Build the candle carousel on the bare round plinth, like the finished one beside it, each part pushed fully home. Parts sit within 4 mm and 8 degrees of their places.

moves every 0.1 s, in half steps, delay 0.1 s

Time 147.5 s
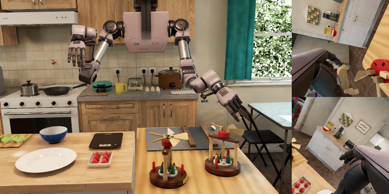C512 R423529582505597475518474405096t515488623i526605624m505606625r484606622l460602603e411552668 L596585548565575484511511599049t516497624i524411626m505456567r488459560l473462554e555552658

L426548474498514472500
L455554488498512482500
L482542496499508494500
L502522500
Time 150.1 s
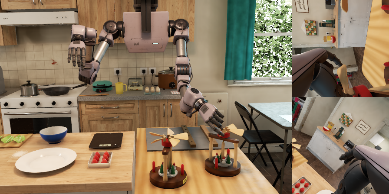C512 R423529583505597475518474405096t515488623i526605624m505606625r484606622l460602603e411552668 L584600544575563477523509597049t516497624i524411626m505456567r488459560l473462554e553549655

hold
hold
hold
Lt500497500i499503500
Lt501500500i500501500
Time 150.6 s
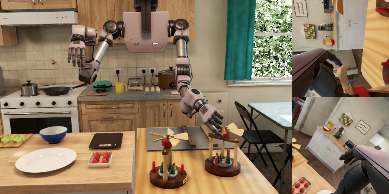C512 R423529583505597475518474405096t515488623i526605624m505606625r484606622l460602603e411552668 L583600544574562475526507596049t516498624i524411625m505456567r488459560l473462554e553550656

Lt500501500i500499500
hold
Lt500501500i500499500
Lt500501500i500499500
Lt500504500i500496500
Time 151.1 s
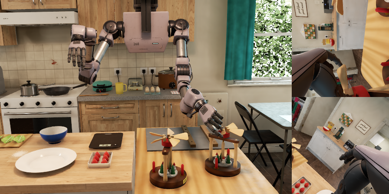C512 R423529583505597475518474405096t515488623i526605624m505606625r484606622l460602603e411552668 L583601544574562475526507596051t516499624i524409625m505456567r488459560l473462554e553550656

Lt500503500
Lm500501503r500501503l500500503
Lm500501505r500501504l500501504
L498496500m500500505r500501504
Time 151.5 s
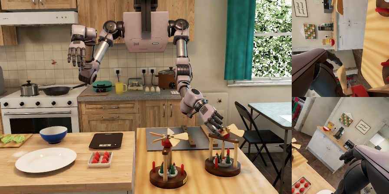C512 R423529583505597475518474405096t515488623i526605624m505606625r484606622l460602603e411552668 L583601544574562475526507596055t516502624i525406625m505457570r489460563l473462557e553550656

L494488501t499500500m500500504r500500503l500500502
L488474503
L482460506l500500501
L498454504499500508500
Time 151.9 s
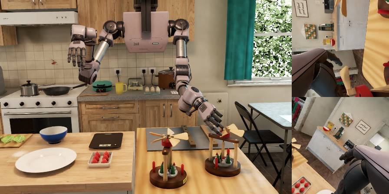C512 R423529583505597475518474405096t515488623i526605624m505606625r484606622l460602603e411552668 L581596544574562475526507596055t515502624i525406625m505457574r489460566l473462559e551551658

L534458499496502522500
L564462499493504533500t500501500i500499500
L573468506487504535500
L572476520483504536500
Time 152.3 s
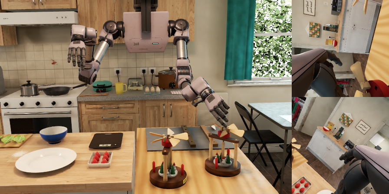C512 R423529582505597475518474405096t515488623i526605624m505606625r484606622l460602603e411552668 L591588545560574470526518595057t515503624i525405626m505457574r489460566l473462559e557554661

L575484536481502534500
L578492550481502534500
L578506566483504536500
L571520576489508535500
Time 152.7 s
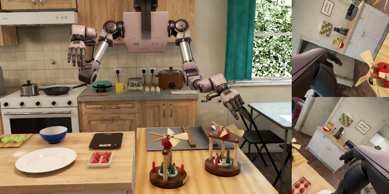C512 R423529583505597475518474405096t515488623i526605624m505606625r484606622l460602603e411552668 L606586554540582458521536591057t515503624i525405626m505457574r489460566l473462559e573560674

L561536585497510534500
L549548586505510532500
L541558585510512527500
L537564583514512523500
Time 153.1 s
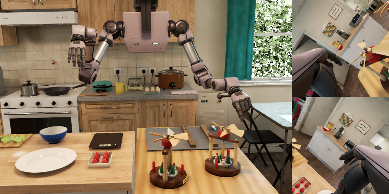C512 R423529583505597475518474405096t515488623i526605624m505606625r484606622l460602603e411552668 L616596571518589457520539590057t515503624i525405626m505457574r489460566l473462559e592560692

L537566585518512521500
L535562585519514516500
L533558587519516512500
L532552592521516510500
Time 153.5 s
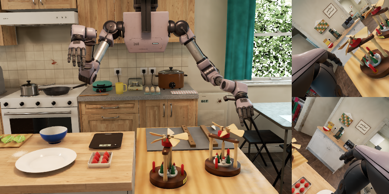C512 R423529583505597475518474405096t515488623i526605624m505606625r484606622l460602603e411552668 L623609590504594468525531592057t515503624i525405626m505457574r489460566l473462559e606555703

L530548596521516508500
L526542598521518506500
L519538601521520506500
L513536603521520508500
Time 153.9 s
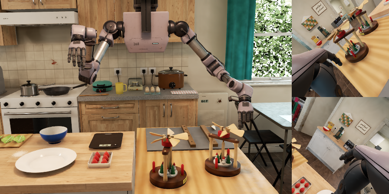C512 R423529583505597475518474405096t515488623i526605624m505606625r484606622l460602603e411552668 L628618611496598482535519592057t515503624i525405626m505457574r489460566l473462559e616547713

L507534604521518510500
L499534604521516512500
L493534605521514514500
L489534605521510516500
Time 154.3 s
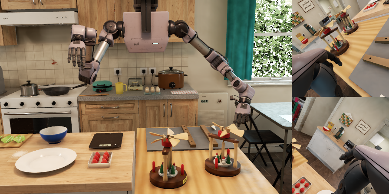C512 R423529583505597475518474405096t515488623i526605624m505606625r484606622l460602603e411552668 L627625633487599497545509589057t515503624i525405626m505457574r489460566l473462559e622540721

L489532603522506518500
L487532605520502522500
L485532604520498522500
L483530606518496525500
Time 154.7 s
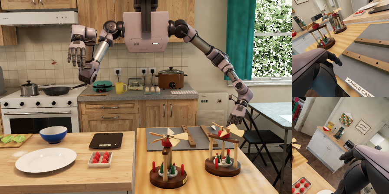C512 R423529583505597475518474405096t515488623i526605624m505606625r484606622l460602603e411552668 L624632655473596511545503589057t515503624i525405626m505457574r489460566l473462559e625536727

L481528604518492525500
L483524606516488527500
L481522606516486527500
L481518610514482527500
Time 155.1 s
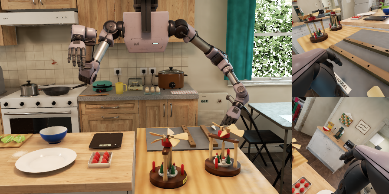C512 R423529583505597475518474405096t515488623i526605624m505606625r484606622l460602603e411552668 L620637677455587518538500592057t515503624i525405626m505457574r489460566l473462559e624534733

L481514612514478527500
L489508587510480521500
L496504543
L499502510
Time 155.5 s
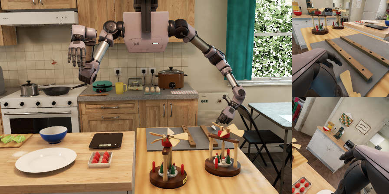C512 R423529583505597475518474405096t515488623i526605624m505606625r484606622l460602603e411552668 L616638695441579517526498596057t515503624i525405626m505457574r489460566l473462559e622534738

hold
hold
L494512499500498500500
L490524497
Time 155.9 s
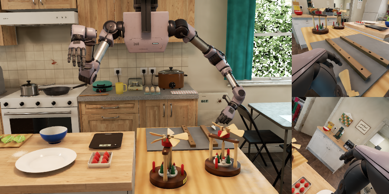C512 R423529583505597475518474405096t515488623i526605624m505606625r484606622l460602603e411552668 L616639694441579517526498597057t515503624i525405626m505457574r489460566l473462559e622535738

L488530499500498500500
L490528499
L492522501
L492518501
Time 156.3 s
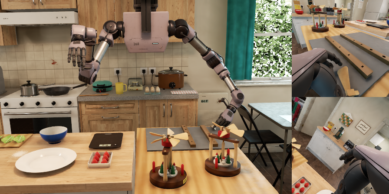C512 R423529583505597475518474405096t515488623i526605624m505606625r484606622l460602603e411552668 L614645694441579517525499597057t515503624i525405626m505457574r489460566l473462559e618541736

L498510500
hold
hold
Lt500496500i500502500
Lt500493500i499506500
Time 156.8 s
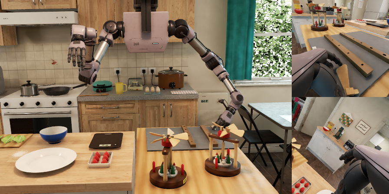C512 R423529583505597475518474405096t515488623i526605624m505606625r484606622l460602603e411552668 L613646694441579517525499597056t515502624i525405625m505457574r489460566l473462559e617542735

Lt500493500
Lt500493500i499506500
Lt500498500i500501500
Lt501493501i500505501m500500499r500500499l500500499
Li500506501m500500497r500500497l500500498
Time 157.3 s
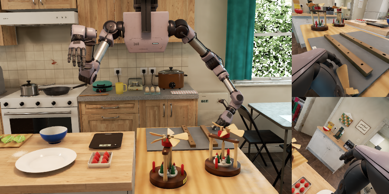C512 R423529583505597475518474405096t515488623i526605624m505606625r484606622l460602603e411552668 L613646694441579517525498597049t515497624i524410626m505457574r489460565l473462559e617542736

L500494500l500500497
L500488500t500493500m500500497r500500497
L500482500m500500497r500500497l500499498
L500478500m500500497r500499498l500499498
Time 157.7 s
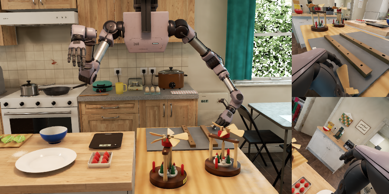C512 R423529583505597475518474405096t515488623i526605624m505606625r484606622l460602603e411552668 L613644694441579517525498597047t514496624i524411626m505457570r489460561l473462556e618540737

L500472500r500499498
L500472500
L500480500
hold
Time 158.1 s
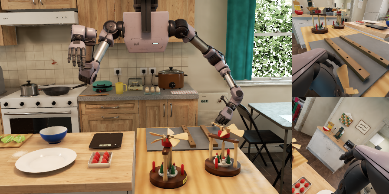C512 R423529583505597475518474405096t515488623i526605624m505606625r484606622l460602603e411552668 L613639694441579517525498597047t514496624i524411626m505457568r488459560l473462554e622534740

hold
hold
L492484458492512501500
L485468417486524501500
L485456395484530497500
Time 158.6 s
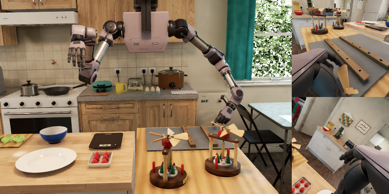C512 R423529583505597475518474405096t515488623i526605624m505606625r484606622l460602603e411552668 L612637689441579517531502595047t514496624i524411626m505457568r488459560l473462554e623534737

L484454401484530495500
L484450401481530494500t502494501m500499499
L481448399479530494500
L482446403479528492500
